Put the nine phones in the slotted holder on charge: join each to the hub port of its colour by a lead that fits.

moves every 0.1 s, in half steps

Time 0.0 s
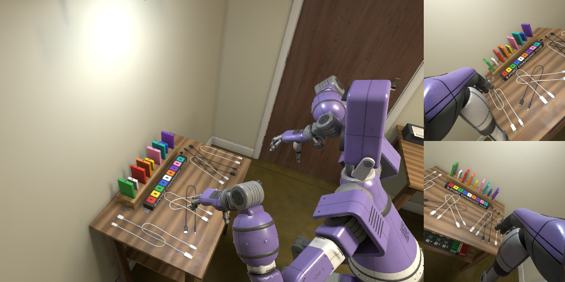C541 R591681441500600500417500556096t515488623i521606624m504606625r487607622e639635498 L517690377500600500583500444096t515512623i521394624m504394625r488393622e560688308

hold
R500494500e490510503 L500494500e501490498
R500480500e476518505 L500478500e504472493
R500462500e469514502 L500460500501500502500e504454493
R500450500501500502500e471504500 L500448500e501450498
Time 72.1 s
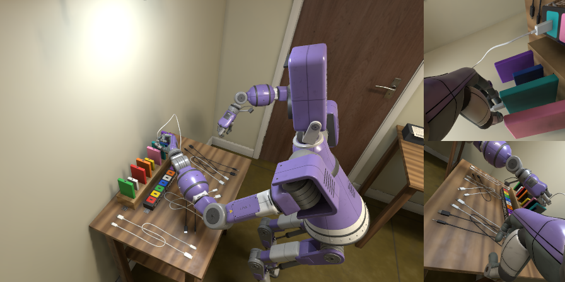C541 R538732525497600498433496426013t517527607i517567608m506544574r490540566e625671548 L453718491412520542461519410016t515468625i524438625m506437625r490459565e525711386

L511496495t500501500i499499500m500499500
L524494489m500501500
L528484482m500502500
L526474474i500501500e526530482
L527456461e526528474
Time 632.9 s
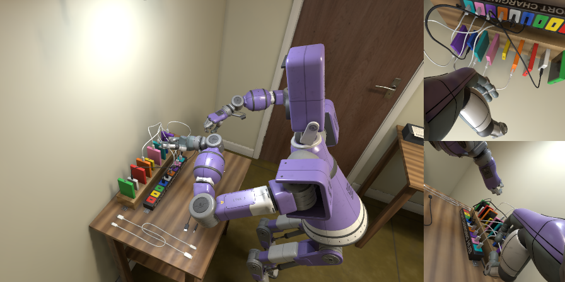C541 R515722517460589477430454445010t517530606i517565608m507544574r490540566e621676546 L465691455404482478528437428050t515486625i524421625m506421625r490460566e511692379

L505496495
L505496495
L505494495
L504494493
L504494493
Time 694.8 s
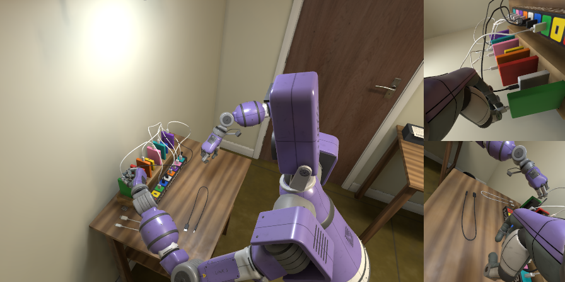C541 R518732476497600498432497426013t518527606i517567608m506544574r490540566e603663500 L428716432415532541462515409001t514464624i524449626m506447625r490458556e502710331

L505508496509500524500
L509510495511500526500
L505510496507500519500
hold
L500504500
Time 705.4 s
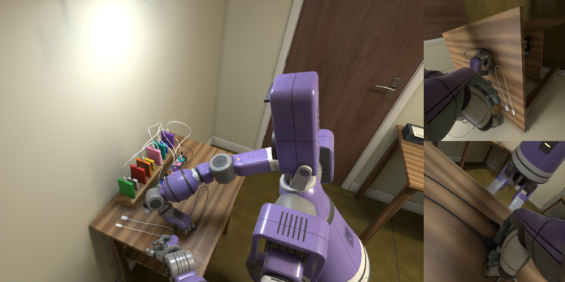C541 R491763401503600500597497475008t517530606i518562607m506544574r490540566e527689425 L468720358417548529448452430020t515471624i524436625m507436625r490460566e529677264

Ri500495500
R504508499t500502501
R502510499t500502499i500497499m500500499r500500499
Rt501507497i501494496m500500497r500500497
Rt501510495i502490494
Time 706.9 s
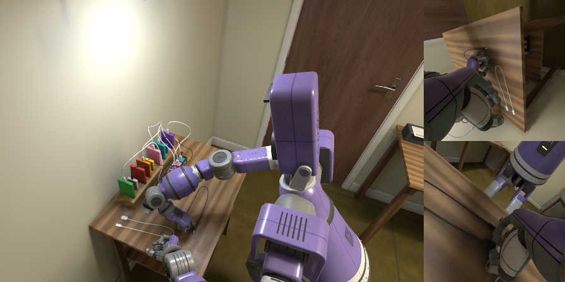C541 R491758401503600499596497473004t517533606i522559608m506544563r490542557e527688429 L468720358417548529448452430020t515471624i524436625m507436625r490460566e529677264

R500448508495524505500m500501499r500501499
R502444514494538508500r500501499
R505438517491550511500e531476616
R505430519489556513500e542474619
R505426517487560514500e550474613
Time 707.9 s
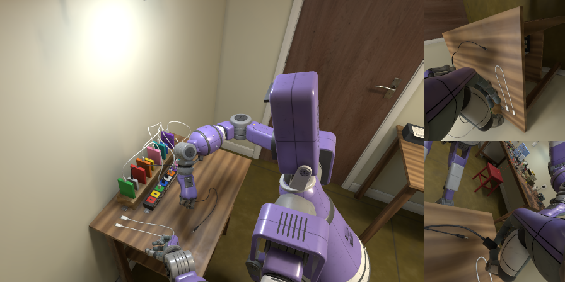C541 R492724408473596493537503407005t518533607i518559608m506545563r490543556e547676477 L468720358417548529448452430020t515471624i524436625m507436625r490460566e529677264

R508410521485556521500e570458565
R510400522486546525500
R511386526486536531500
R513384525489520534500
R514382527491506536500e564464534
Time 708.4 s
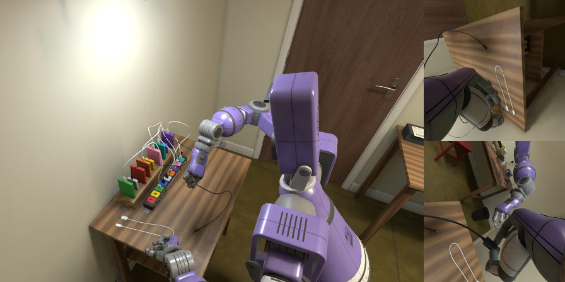C541 R494696414448585494506496400005t518533607i518559608m506545563r490543556e565666491 L468720358417547529448452430020t515471624i524436625m507436625r490460566e529677264

R514384527494496537500e555468524
R514384529494490539500e553476520
R515386531495486541500e553484518
R518388534496484538500e550490517
R520388540496484537500e545494512
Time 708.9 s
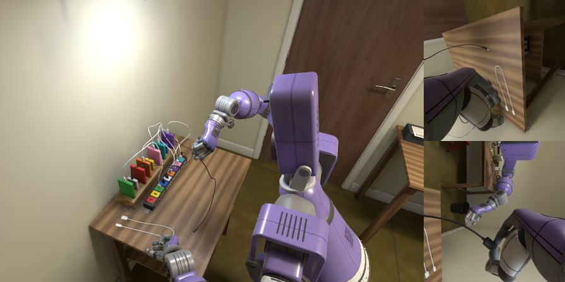C541 R497666422423562484517495402005t518533607i518559608m506545563r490543556e579660497 L468720358417548529448452430020t515471624i524436625m507436625r490460566e529677264

R522390550495482535500e544496510 L500500500
R527396561495478533500e544498508
R532408568493476527500
R534410578492474525500
R536418585493472521500
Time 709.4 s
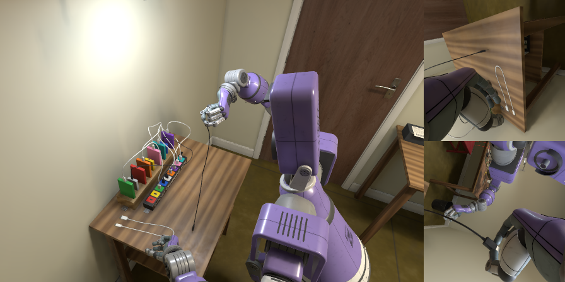C541 R504639439415539464537497407005t518533607i518559608m506545563r490543556e589660499 L468720358417548529448452430020t515471624i524436625m507436625r490460566e529677264

R540424591495472518500
R541432594496470514500e489490499
R542438598494470510500e476486496
R542442596496470509500e454486492
R541446594496470507500e451476489
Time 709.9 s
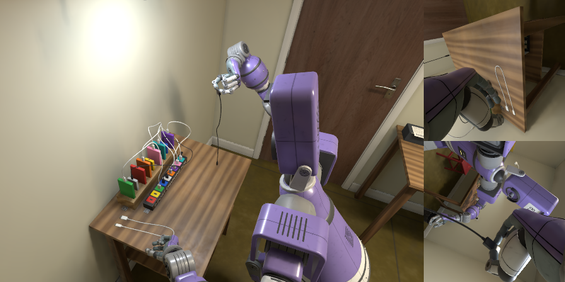C541 R516621462423527442560499420005t518533607i518559608m506545563r490543556e585659498 L468720358417548529448452430020t515471624i524436625m507436625r490460566e529677264

R535458580497474505500e453466488
R526464563499480504500
R515478539501488502500
R505492517
hold
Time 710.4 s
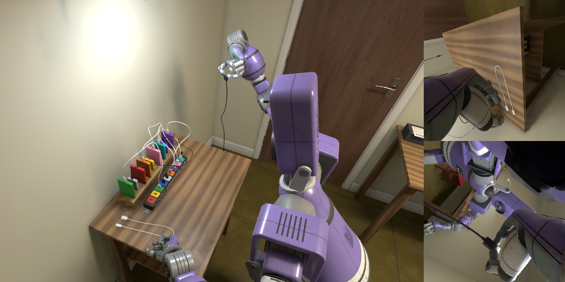C541 R521615473431524432570500429005t518533607i518559608m506545563r490543556e577652496 L468720358417548529448452430020t515471624i524436625m507436625r490460566e529677264

hold
hold
hold
hold
hold
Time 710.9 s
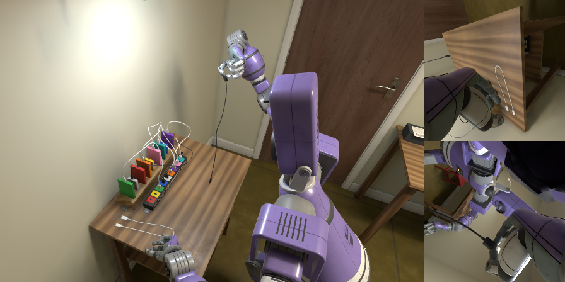C541 R521615473431524432570500429005t518533607i518559608m506545563r490543556e577652496 L468720358417548529448452430020t515471624i524436625m507436625r490460566e529677264

hold
hold
hold
Rt500515491
hold
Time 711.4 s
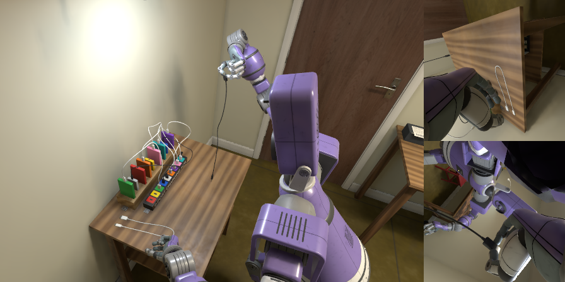C541 R521615473431524432570499429005t518533607i518559608m506545563r490543556e577652496 L468720358417548529448452430020t515471624i524436625m507436625r490460566e529677264

hold
hold
hold
hold
hold
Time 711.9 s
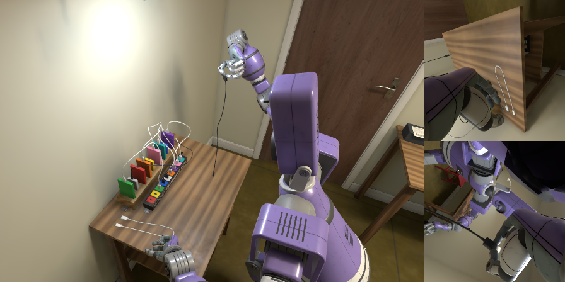C541 R521615473431524432570499429005t517533606i518559608m506545563r490543556e577652496 L468720358417548529448452430020t515471624i524436625m507436625r490460566e529677264

hold
hold
hold
hold
hold
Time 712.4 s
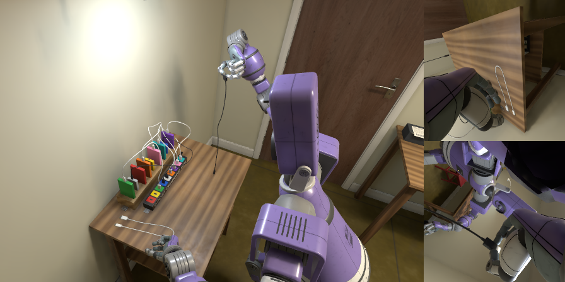C541 R521615473431524432570499429005t517533606i518559608m506545563r490543556e577652496 L468720358417548529448452430020t515471624i524436625m507436625r490460566e529677264

hold
hold
hold
hold
hold
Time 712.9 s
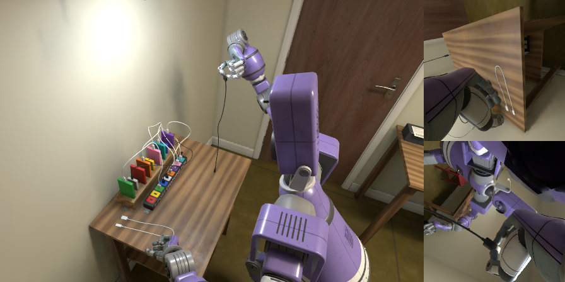C541 R521615473431524432570499429005t517533606i518559608m506545563r490543556e577652496 L468720358417548529448452430020t515471624i524436625m507436625r490460566e529677264

hold
hold
hold
hold
hold
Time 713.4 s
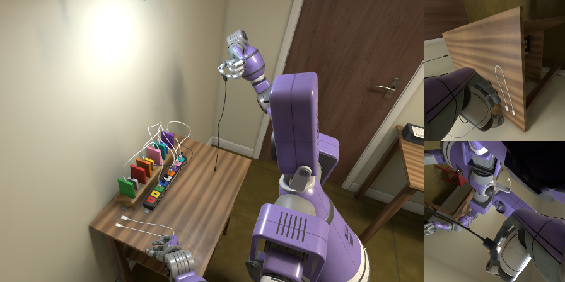C541 R521615473431524432570499429005t517533606i518559608m506545563r490543556e577652496 L468720358417548529448452430020t515471624i524436625m507436625r490460566e529677264

hold
hold
hold
hold
hold
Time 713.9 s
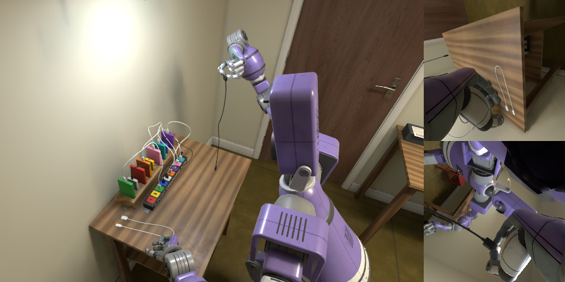C541 R521615473431524432570499429005t517533606i518559608m506545563r490543556e577652496 L468720358417548529448452430020t515471624i524436625m507436625r490460566e529677264

hold
hold
R497520497
R493542491501500498500
R492564488503500495500
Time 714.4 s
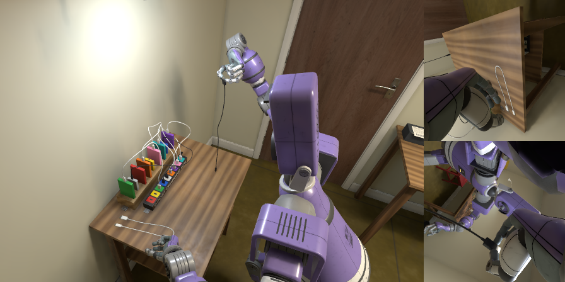C541 R520620472431525432570499428005t517533606i518559608m506545563r490543556e578655496 L468720358417548529448452430020t515471624i524436625m507436625r490460566e529677264

R491572482503500495500
R488578472505500495500e531542508
R485578461506500492500e531534506
R485574452508500492500e524530504
R483574447507500490500e521528502
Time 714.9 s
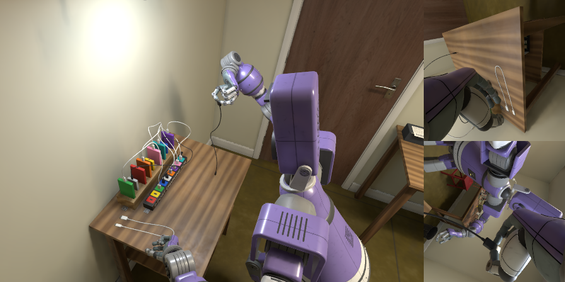C541 R517640463432533434570499428005t517533606i518559608m506545563r490543556e585665498 L468720358417548529448452430020t515471624i524436625m507436625r490460566e529677264

R484574444507500490500
R486574444509502489500
R490576441511504489500
R493576440511506487500
R498582434512510482500
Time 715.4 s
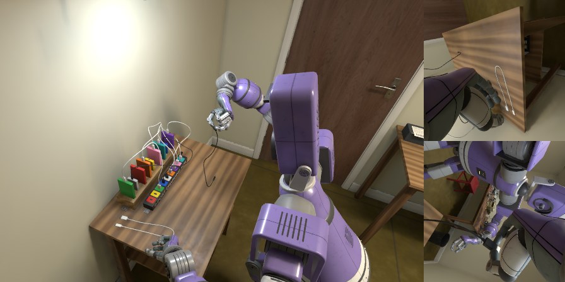C541 R514660448435546440567497426005t517533606i518559608m506545563r490543556e589671498 L468720358417548529448452430020t515471624i524436625m507436625r490460566e529677264

R502582435513512480500e523508502
R504582432515514479500e517500501
R503582431516518477500e508504500
R499584432516522475500e495510497
R496588435513524473500e486514496 L501502502499500502500
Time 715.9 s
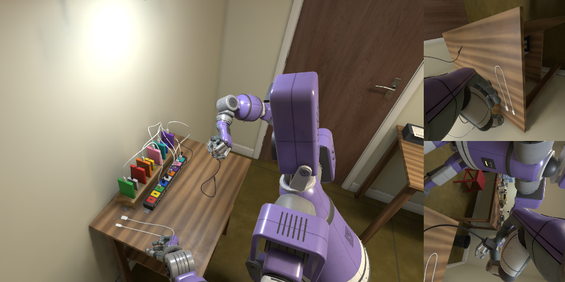C541 R515683431438565457554496416005t517533606i518559608m506545563r490543556e592673498 L468720358417548529448451430020t515471624i524436625m507436625r490460566e529677264

R486586444512530470500e474510495 L506506513498506509500
R478586450511536466500 L514510529499512517500
R470578459509542466500 L522514548497520528500
R464570469507544467500 L528518563496524537500
R461564478507544467500 L533520574493528543500
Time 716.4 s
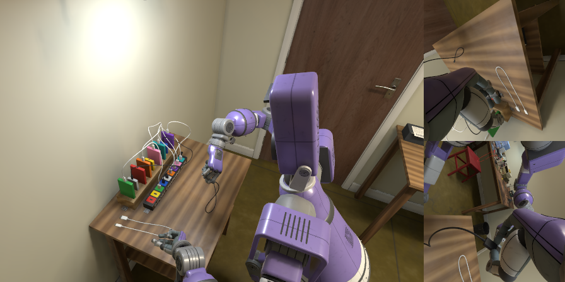C541 R509704421450585482522493403005t517533606i518559608m506545563r490543556e583677496 L473723369413530540450438439020t515471624i524436625m507436625r490460566e530690268

R455564481509544466500 L537522579495532547500
R446566486513542465500 L535524581495534549500
R440566494517538464500 L535524580495532549500e518576549
R435562504523528462500 L533524580495532547500e516568550
R429558512527518463500 L533524580493532548500
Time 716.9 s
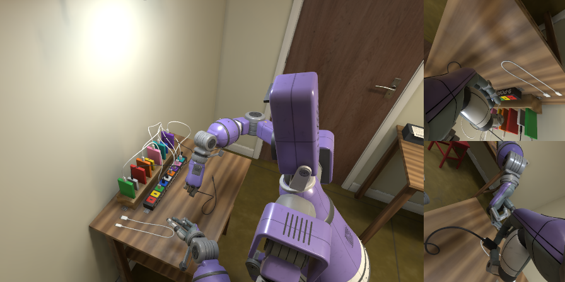C541 R495721420477597508490506401005t517533606i518559608m506545563r490543556e564679489 L482727391423497564467417455020t515471624i524436625m507436625r490460566e533711280

R424554519531510464500 L533524582493534548500
R427548522532506466500 L530522579495534547500
R437540520529502471500 L529522575496532545500
R452530515521500479500e438484443 L527520567495528541500
R474516510513500488500 L522516556495522533500
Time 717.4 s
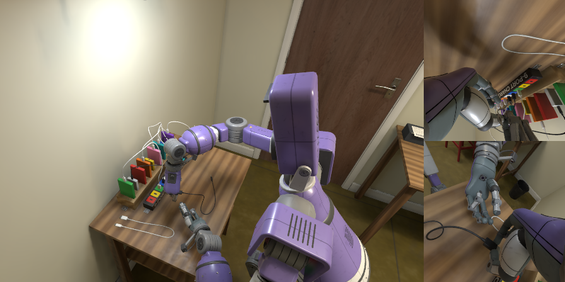C541 R481731426503595531491531405004t517533606i518559608m506545563r490543556e542677472 L490732410449474582492406466020t515471624i524436625m507436625r490460566e532720292

R491504505 L516510541496518524500
L508506523497510513500
hold
hold
hold
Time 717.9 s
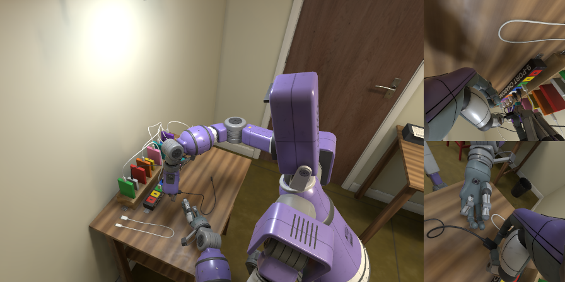C541 R481731426503595532491533406004t517533606i518559608m506545563r490543556e541676470 L492733415456472585498406467020t515471624i524436625m507436625r490460566e530721295

hold
hold
hold
L489494513502506493500
L480488524504510486500
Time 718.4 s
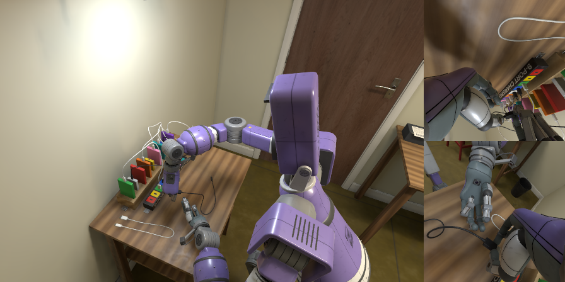C541 R481731426503595532491533406004t517533606i518559608m506545563r490543556e541676470 L491732416457472586494406466020t515471624i524436625m507436625r490460566e528720296

L473486530504508486500
L475490530502506491500
L479490529
L480492524t500497500i500503500m500503500
L488496516t500495500i500505500m500505500
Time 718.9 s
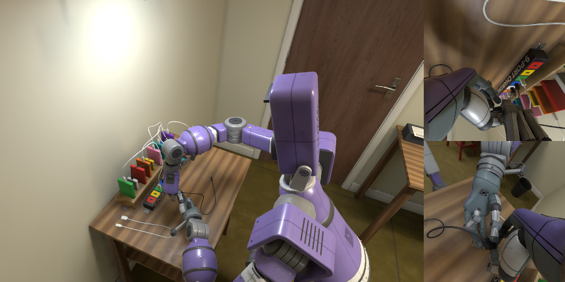C541 R481731426503595532491533406004t517533606i518559608m506545563r490543556e541676470 L485730423459473587488407465017t515469624i524437626m507437625r490460566e518717301

Lt500495500i500505500m500505500
Lt500495500i500506500m500505500
Lt500496500i500506500m500505500
Lt500496500i500506500m500505500
Lt500499500i499502500m500501500
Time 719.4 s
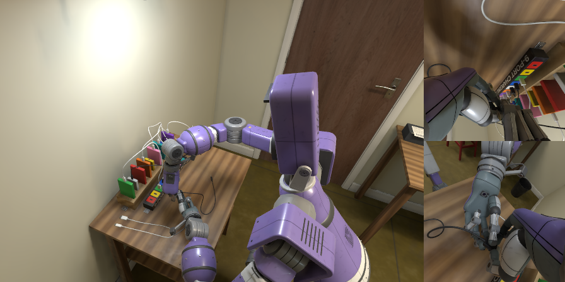C541 R481731426503595532491533406004t517533606i518559608m506545563r490543556e541676470 L485730424459473587488407465005t515465625i524445626m507444626r490460566e517716302

Lt501486495i498507497m499506497r500500498
Lt503473488i497513494m499512493r500500497
Lt505465481i496517491m499516490
Lt505467482r500500497
Lt505467483i496519492m500517491r500500497
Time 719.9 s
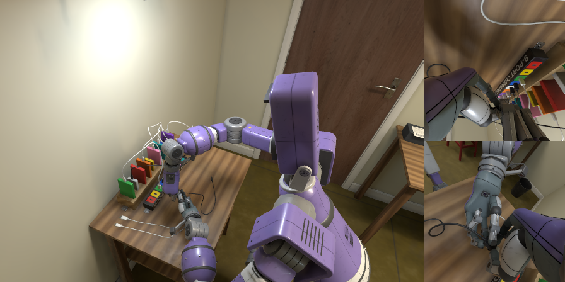C541 R481732426503595533491533406004t517533606i518559608m506545563r490543556e541676470 L485730424459473587488407465001t514462624i521444625m501446624r490460562e517716302

Li498520491
Lm503515492r500500497
hold
Lt503466482i494518491r500499497
hold
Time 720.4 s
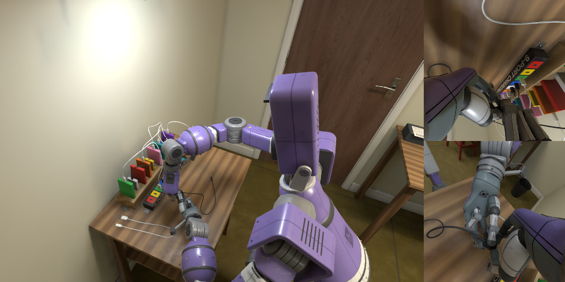C541 R480731426503595532491532406004t516533606i518559608m506545563r490543556e541676470 L485730424459473587488407465001t516463624i528447625m506445625r490459558e517717302

hold
Li491515493r500499499
hold
hold
Lt505466482i493518491r499499499
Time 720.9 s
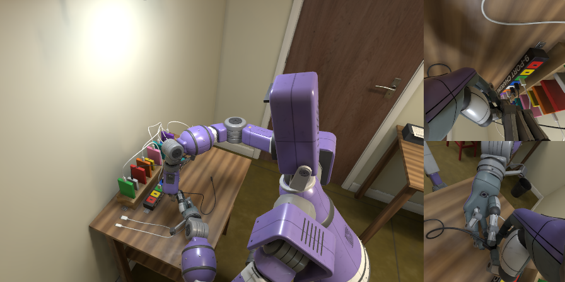C541 R481731426503595532491532406004t517533606i518559608m506545563r490543556e541676470 L485730424459473587488407465002t515462624i526446625m506445625r490458557e517716302

Rt501508496i501491496
Rt500500501i500499500
Rt500499500i500501500
Rt500498500i500502500
Rt500497500i500502499
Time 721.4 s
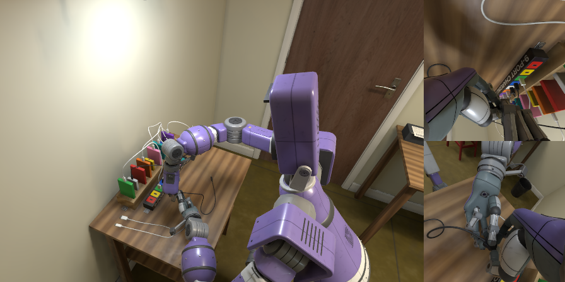C541 R481731426503595532491533406007t517531606i518561609m506545563r490543556e541676470 L485730424459473587488407465002t515462624i524446625m506445625r489457556e517716302

Rt500497501i500503500
Rt500493500i499508499m500499504r500499504
Rt500495500m500499506r500498506
Ri499504499m500500506r500497507
Ri500501500m500500506r500499505
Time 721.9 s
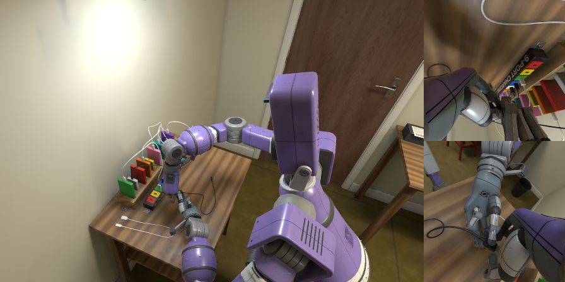C541 R481731426503595532491533406017t516525607i517569607m506544569r490540562e541676470 L485730424459473587488407465002t515462624i524446625m506445625r489457556e517716302

Rm500500505r500500504
Rm500499504
Rr500500502
Rm500500501
R496494499
R491484496
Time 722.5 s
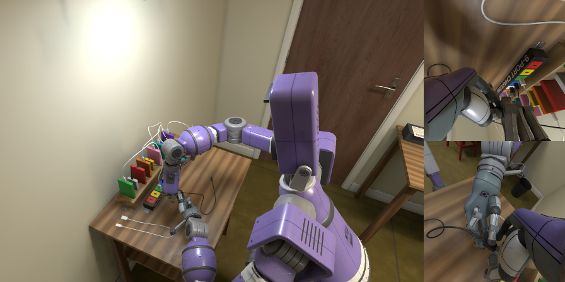C541 R480731426503595532491533406017t517525607i517569608m506543574r490540566e541676470 L485730424459473587488407465002t515462624i524446625m506445625r489457556e517716302

R488472503
R490466517
R500460544498502501500 L499500502503498495500
R513458569495508504500 L493502506507494488500e515516508
R535470586491518505500 L488502510512488476500
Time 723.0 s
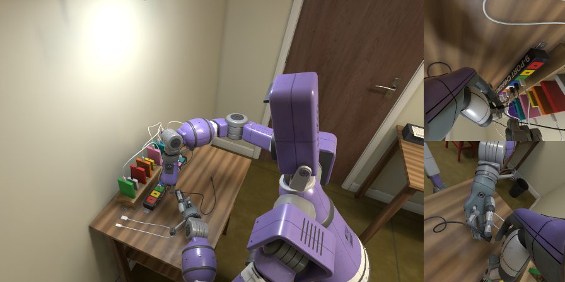C541 R479722433503595531489531406017t516525607i517569608m506544574r490540566e543672474 L484730424456473586485408463002t515462624i524446625m506445625r489457556e518718303

R559496593485528506500 L483502515517484466500
R578518592481536507500e624518588 L478502519522480459500
R586528592479540508500e639516579 L474504520524478454500
R586526590479540508500e643512564 L474502520526476453500
R585528588479538508500e646510548 L474502520528476453500
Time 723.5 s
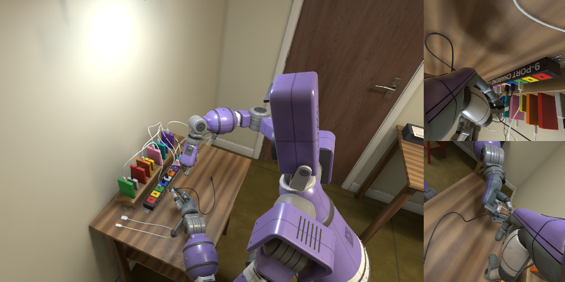C541 R498725456503599515459515410017t516525607i517569608m506544574r490540566e573675493 L478731428434478571463427443002t515462624i524446625m506445625r489457556e525726311

R583526587480538510500e640502533 L474502520528476451500
R580526584481536507500e626490521 L472500520526478451500
R568522572483530507500 L472500520526478451500
R553518556487524506500 L471500521526476451500
R533512534493516504500 L472502518526476451500t505467483m499517490
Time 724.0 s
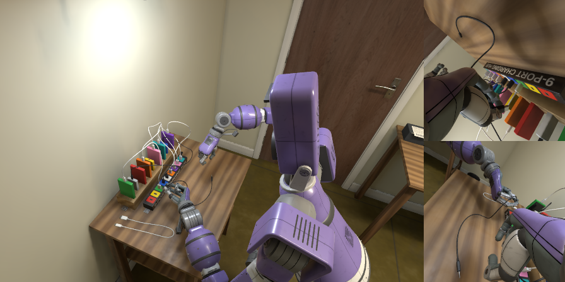C541 R516731474498600499435498424017t516525607i517569608m506544574r490540566e603673499 L470731432415496553453462421002t515462624i524446625m506445625r489457556e533733324

R517506516 L470500519526476453500
L470502519525478456500e520508557
L470508519522480459500
R498500501 L471520516516486468500
L475536513510492483500
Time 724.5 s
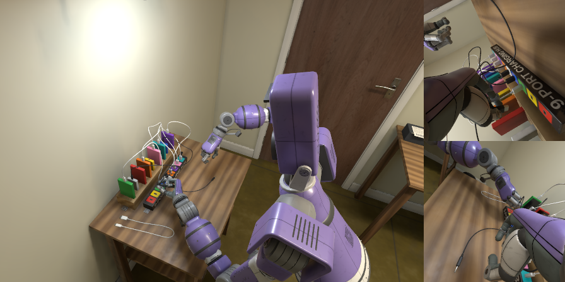C541 R518732476497600498432497426017t516525607i517569608m506544574r490540566e605673499 L462734436410520538460496408002t515462624i524445625m505445625r489457556e538735338

L476546511504496493500
L480546510
L485534506
L492518502
hold
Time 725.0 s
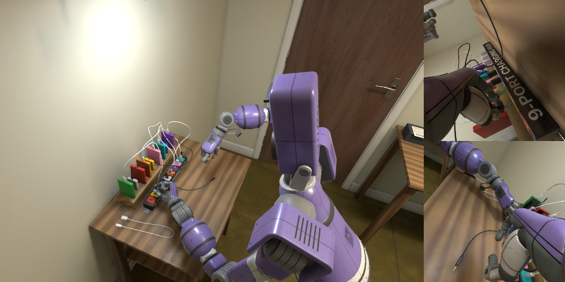C541 R518732476497600498432497426017t516525607i517569608m506544574r490540566e605673499 L458744438410522537462499408002t515462624i524445625m505445625r489457556e535733339

hold
hold
L500500500504498493500
L499502498509498487500
L501502498510496483500
L499504498510496485500t504467483i495520490
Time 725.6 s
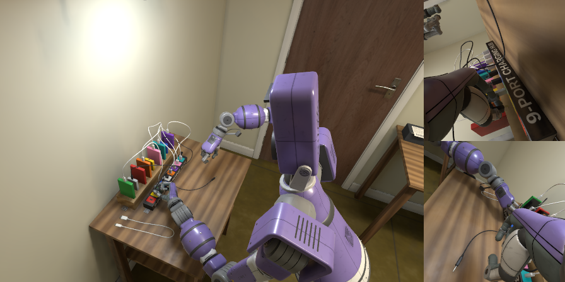C541 R518732476497600498432497426017t516525607i517569608m506544574r490540566e605673499 L458744438411527537463506407002t515462624i524445625m505445625r489457556e535734339

L502506501507498490500
L500508500
L500510500
L500510500
L504508499
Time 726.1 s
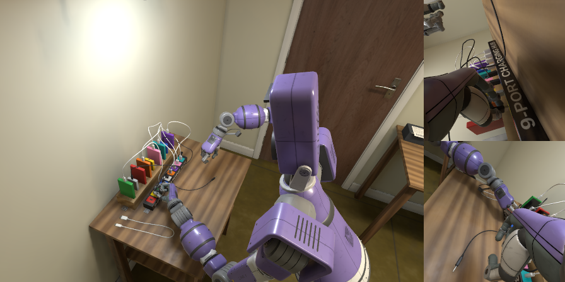C541 R518732476497600498432497426017t516525607i517569608m506544574r490540566e605673499 L458746438412530537465511407001t514462624i525446625m505445625r489457556e535734339

L507504496499500498500
L507502496496500495500
L504500499495500489500
L496500501489500476500e492496517
L490500503486500466500e472488518
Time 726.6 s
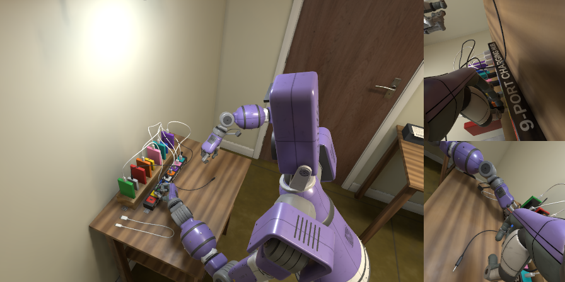C541 R518732476497600498432497426017t516525607i517569608m506544574r490540566e605673499 L459747438415538536465510407001t514462624i525446625m505445625r489457556e535734340

L492500502489500474500e472488512
Le487494504
L499504498i494520489
hold
Lt506462479i494523488m500520488
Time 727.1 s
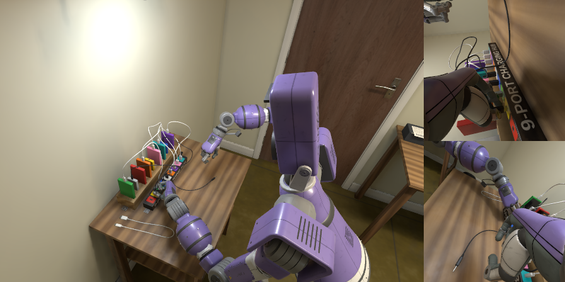C541 R518732476497600498432497426017t516525607i517569608m506544574r490540566e605673499 L458747438419549534466510406002t513462624i522446625m504445625r489457556e532732342

L499508498t508459476i496524487m500521487
L498512499e491496490
L497516497t508459475i495525486e486494487
L497520497e486496487
L496524495e491498490
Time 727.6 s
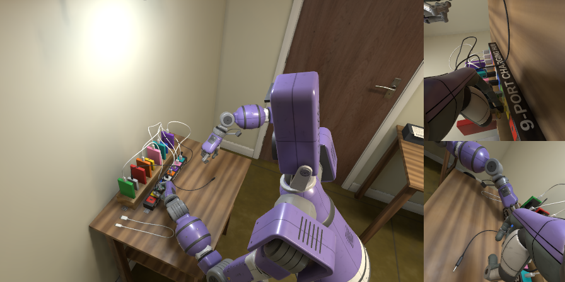C541 R518732476497600498432497426017t516525607i517569608m506544574r490540566e605673499 L458747438419548535466510406001t513462623i523446625m506445625r489457556e530731340

L496526495e494500493
hold
L496516495
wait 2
L496518495
L496520495
hold
Lt507467484i496519491m499517491
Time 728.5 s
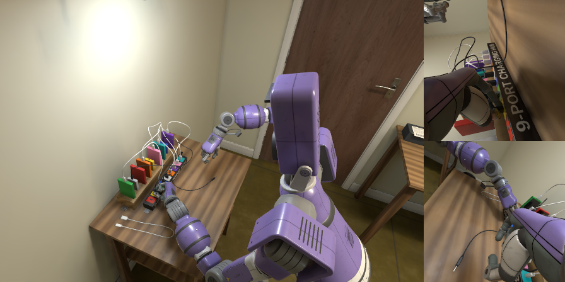C541 R518732476497600498432497426017t516525607i517569608m506544574r490540566e605673499 L457749438419548535466511407001t513462623i523446625m506445625r489457556e529731339

L496512495t502488496i499507497m500506497
L496506495t500501500i500499500m500499500
L496502495t500501500i500499500
L496498495t500502500i500498500m500499500e493496496
L497498497t500502500i500499500m500499500e492496494
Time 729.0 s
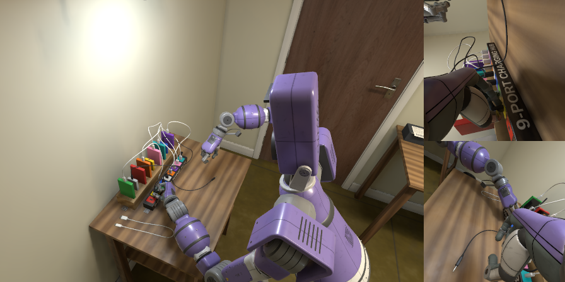C541 R518732476497600498433497426017t516525607i517569608m506544574r490540566e605673499 L457748437420549534466510406007t513464624i524442626m506441626r489457556e529731339

L499498496t500505499i500496499m500496499r500501502e495498495
L509494493t501504500i500495499m500495499r500501505e501502489
L520488488i500495499e508504483
L527482478t502501501i500497500m500499500r501501506e508504471
L528478465i500500501r501501505e512506461
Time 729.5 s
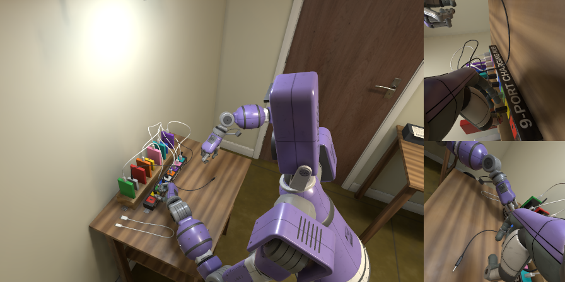C541 R518732476497600498432497426017t516525607i517569608m506544574r490540566e605673499 L461746434419549534466510406017t514469624i524437625m506437625r490459563e529731335

L530472444e518508445
L533464426r500501502e522506429
L534460414
L532462414r500500501
L524472429
